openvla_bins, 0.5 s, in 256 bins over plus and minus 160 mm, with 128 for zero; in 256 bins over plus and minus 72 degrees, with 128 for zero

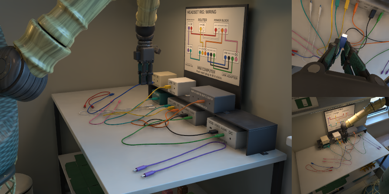R -2 -75 1376, 1 97 26, 38 24 -89, 15. Camera 464, -1 -97 -26

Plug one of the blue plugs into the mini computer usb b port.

191 188 117 128 126 128 0
